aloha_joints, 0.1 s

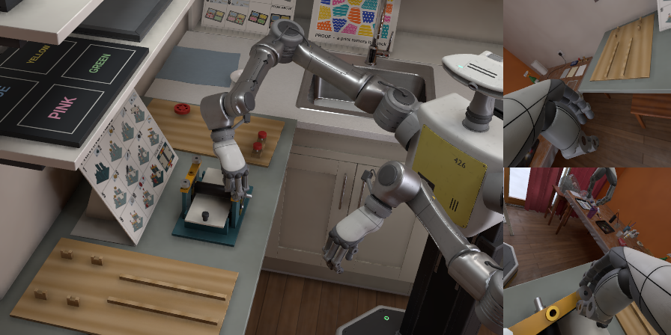R joints 93 86 -90 108 134 -56 -52, 577 -321 140, -1 -1 -100, 18 98 -1, 20, tips 16 33 134, 25 69 135, 7 68 134, -11 44 69. L joints 83 50 -63 140 62 -101 101, 526 57 183, 0 -1 -100, -100 2 0, 30, tips 15 -28 134, 25 -74 135, 7 -73 135, -11 -74 131. Torso joints 727. Base. Camera 1345 788 1235, -47 -64 -60, -83 56 6
[1.441, 0.869, -1.106, 2.440, 1.076, -1.769, 1.763, 0.28, 0.015, -0.028, 0.134, 0.025, -0.074, 0.135, 0.007, -0.073, 0.135, -0.011, -0.074, 0.131, 1.622, 1.499, -1.565, 1.880, 2.331, -0.980, -0.904, 0.19, 0.016, 0.033, 0.134, 0.025, 0.069, 0.135, 0.007, 0.068, 0.134, -0.011, 0.044, 0.069, 0.727, 0.000, 0.000, 0.000]

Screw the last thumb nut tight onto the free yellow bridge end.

[1.440, 0.870, -1.105, 2.440, 1.076, -1.769, 1.763, 0.28, 0.015, -0.028, 0.134, 0.025, -0.074, 0.135, 0.007, -0.073, 0.135, -0.011, -0.074, 0.131, 1.691, 1.587, -1.684, 2.079, 2.004, -0.734, -0.316, 0.03, 0.018, 0.052, 0.128, 0.024, 0.058, 0.132, 0.006, 0.060, 0.131, -0.011, 0.044, 0.066, 0.727, 0.000, 0.000, 0.000]
